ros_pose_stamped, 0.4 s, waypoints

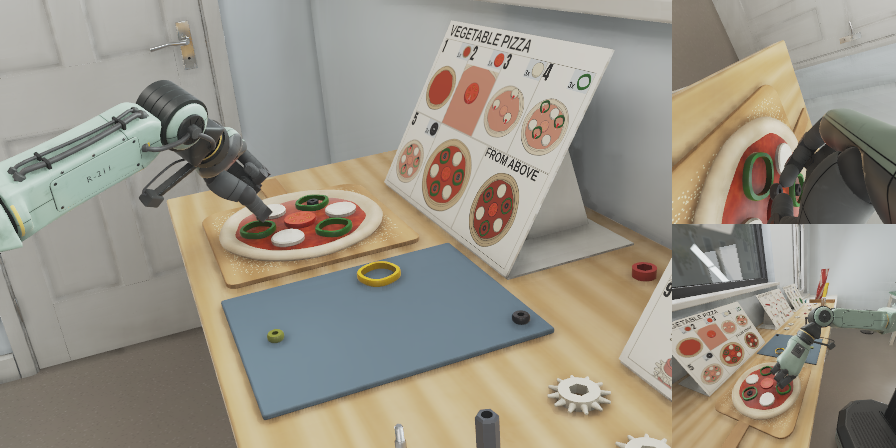R 646 96 909, 53 -22 -82, 39 92 0, 2, tips 22 39 129, 25 67 131, 8 53 80, -13 50 71. Base. Camera 103 -758 1299, 57 72 -39, 75 -66 -12
pose: {position: {x: 0.6465, y: 0.0962, z: 0.9088}, orientation: {x: 0.188, y: 0.935, z: -0.061, w: 0.294}}
gripper: {position: 0.0022}
thumb: {thumb_x: 0.0220, thumb_y: 0.0387, thumb_z: 0.1289}
index: {index_x: 0.0250, index_y: 0.0673, index_z: 0.1309}
middle: {middle_x: 0.0083, middle_y: 0.0526, middle_z: 0.0803}
ring: {ring_x: -0.0131, ring_y: 0.0497, ring_z: 0.0713}
base: {forward: 0.0000, left: 0.0000, turn_left: 0.000}

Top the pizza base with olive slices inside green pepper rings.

pose: {position: {x: 0.6432, y: 0.1131, z: 0.8860}, orientation: {x: 0.183, y: 0.937, z: -0.056, w: 0.292}}
gripper: {position: 0.0005}
thumb: {thumb_x: 0.0231, thumb_y: 0.0417, thumb_z: 0.1270}
index: {index_x: 0.0254, index_y: 0.0644, index_z: 0.1295}
middle: {middle_x: 0.0083, middle_y: 0.0526, middle_z: 0.0802}
ring: {ring_x: -0.0131, ring_y: 0.0497, ring_z: 0.0712}
